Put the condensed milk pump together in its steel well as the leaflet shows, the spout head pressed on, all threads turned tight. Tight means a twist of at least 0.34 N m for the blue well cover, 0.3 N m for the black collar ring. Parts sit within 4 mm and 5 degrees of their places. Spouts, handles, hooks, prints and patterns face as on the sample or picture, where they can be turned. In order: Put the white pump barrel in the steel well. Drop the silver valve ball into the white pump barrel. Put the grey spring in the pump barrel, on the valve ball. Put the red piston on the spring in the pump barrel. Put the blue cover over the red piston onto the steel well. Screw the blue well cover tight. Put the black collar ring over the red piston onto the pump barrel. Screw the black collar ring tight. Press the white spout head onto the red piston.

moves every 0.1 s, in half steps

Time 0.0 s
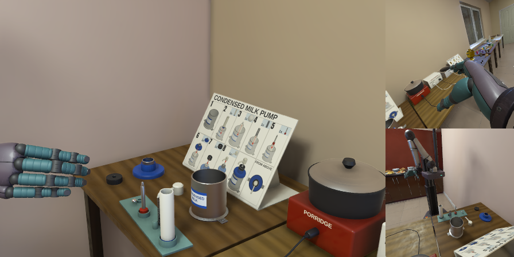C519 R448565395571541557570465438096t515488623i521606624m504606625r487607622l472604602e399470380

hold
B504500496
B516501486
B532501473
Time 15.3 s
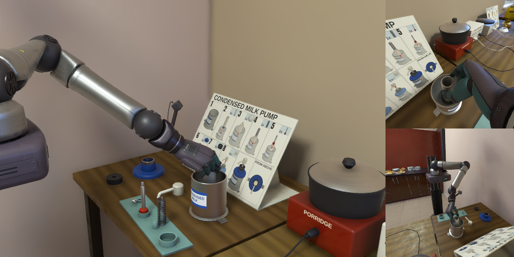C519 R511623522530579553587500451021t515522625i515570625m506545562r490543556l478542551e398541529

R489456484t500496500i500504500
R476426479501504498500t500494500i500507500m500499503r500499502l500499501e458466496
R455410476501510498500t501505500i501496500m500498512r500497510l501497508e436432491
R425412480501518498500t501511499i501490499m500499511r500497509e409410481
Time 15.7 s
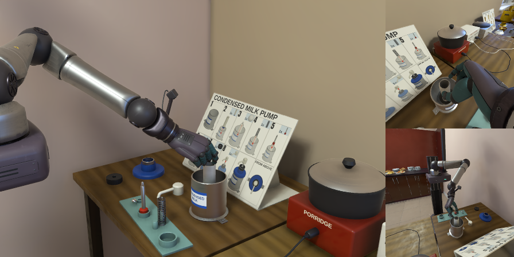C519 R507612519532579552586500448022t515521625i515572626m506543569r490540562l478539555e393536529

R398426488500522500500t500506500i500495500m500500508r500499507e393392469
R377456497500524500500t500504499i500496499e380406456
R366482504500526500500t501510498i501490498m500500499r500501499l500501499e379418448
R363510508500526500500t500503499i500496499m499500500r501500500l500501500
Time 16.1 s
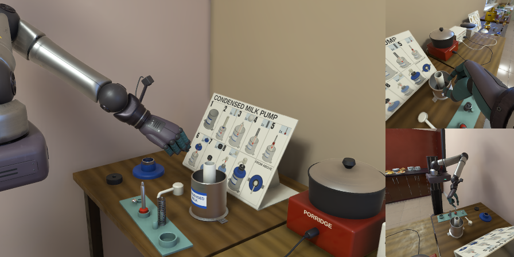C519 R488605518538579548578500437007t516531623i516562624m506544573r490541565l479539558e375521523

R365530512501526498500t501509498i501491498m500500498r500500498l500501499
R369550516501526498500t499494501i499506501m500500501r500499501l500500501
R374564517500526500500e467460470
R381576517500526500500t499493502i499507502e491474486
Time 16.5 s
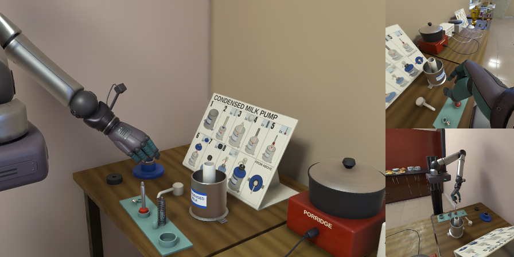C519 R468613521546579542568500426011t515528624i515566625m506544574r490540566l478539559e363513516

R387584519500526500500m500500501e510488500
R396594521500526500500e526508515
R404600520500526500500e538524526
R420598519500524500500e543538533
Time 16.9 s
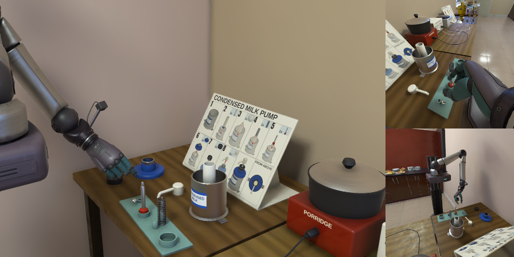C519 R454626524551578536558500419014t515526625i515567626m506543574r490540566l478539559e365513517

R437590517502520501500e539546532
R459574514e526544525
R477556510502508501500
R489534504
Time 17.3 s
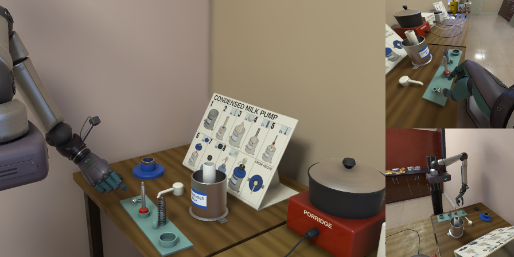C519 R445640527554578531550500414014t515526625i515567626m506543574r490540566l478539559e370520521

hold
R498504499
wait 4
R501498498
hold
hold
R511518506
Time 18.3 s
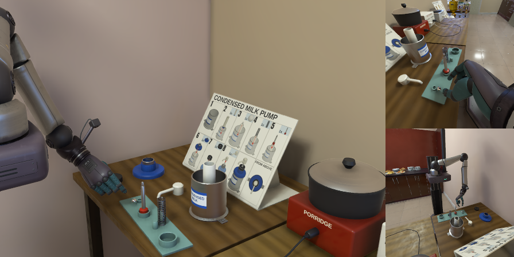C519 R445641527554578531550500413014t515526625i515567626m506543574r490540566l478539559e371522522

R520540513
R531556519
R537560521
R537554518
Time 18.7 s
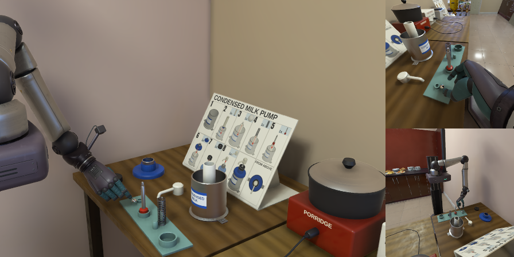C519 R449648530554578531550500413014t515526625i515567626m506543574r490540566l478539559e374529525

R530544513
R520526507
R509512502e499518502
Re497510500
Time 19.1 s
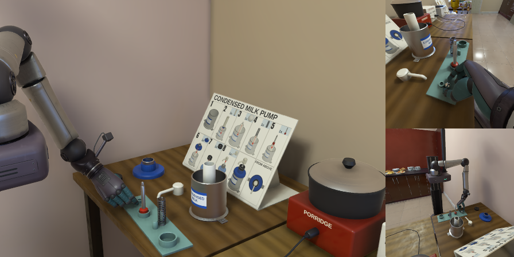C519 R453654532554578531550500413014t515526625i515567626m506543574r490540566l478539559e378535526

Rt500507500i500495500
hold
Ri500494500
Rt500505500i500494500
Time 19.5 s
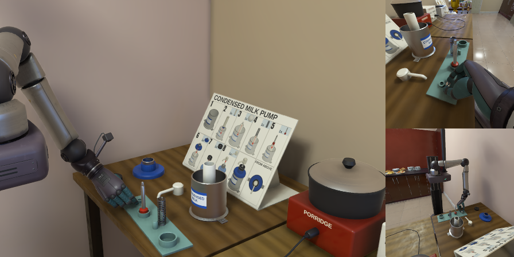C519 R453654532554578531550500413007t515532625i515563626m506543574r490540566l478539559e377535526

Rt500505500i501494500
Rt500501499i500498499
Rt501505498i501494498m500500499
Rt501510496i502490496m500500497r500500497l501500498
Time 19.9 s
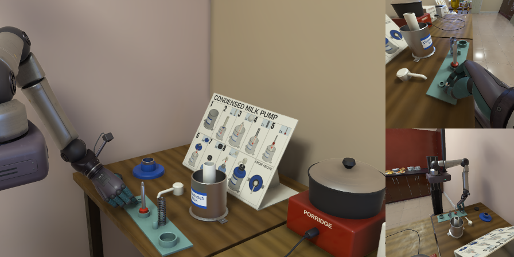C519 R453654532554578531550500413004t515533625i516560626m506544574r490540566l478539559e377535526

Rt501513496i502488496
Rm500500497r500500497l501501497
Rm500500497r500500497
Rm500500497r500500497l501500498
Rm500500497r500500497l500500498
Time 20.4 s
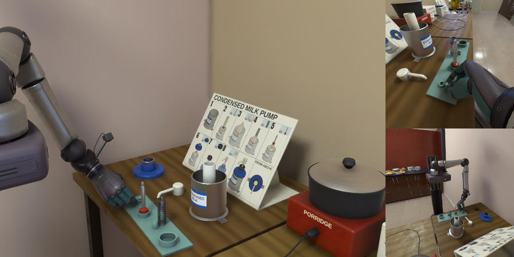C519 R453654532554578531550500413002t515534624i516559625m507544569r490540561l479540555e377535526

hold
Rm500500497r500501497l500500498
R500486497
R500464497500498500500t502511497m500500497r500501498l500501498
R508434496500494500500
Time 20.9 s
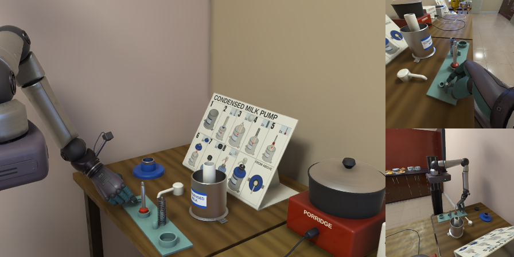C519 R453653532554578531550500413002t515534624i516559625m507544566r490540558l479540553e377534526

R522404494500488500500m500500497r500501499l500501498e486420482
R543386490500482500500e485410476
R561378486500478500500e485412473
R576380483500474500500m500501499r499501499l500501499
